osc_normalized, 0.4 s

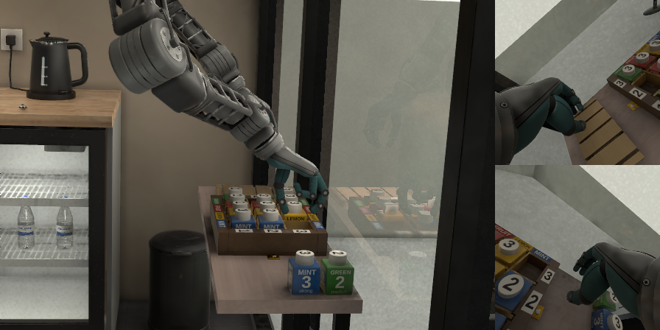R 401 -197 121, 8 0 -100, 100 -2 8, 43, tips 15 18 124, 24 76 125, 6 76 125, -10 40 66. L 355 290 165, 0 0 -100, -98 19 0, 20, tips 15 -29 124, 24 -64 125, 6 -64 125, -10 -40 66. Base. Camera 116 -1829 582, 10 97 -22, 99 -10 4

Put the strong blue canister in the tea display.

[-0.042, -0.586, -0.003, 0.002, -0.002, 0.023, 0.11, 0.000, 0.000, 0.000, 0.000, 0.000, 0.000, 0.000, 0.000, 0.000, 0.000, 0.000, 0.000, 0.000, 0.000, 0.000, 0.000, 0.000, 0.000, 0.57, 0.000, 0.000, 0.000, 0.000, 0.000, 0.000, 0.000, 0.000, 0.000, 0.000, 0.000, 0.000, 0.000, 0.000, 0.000]
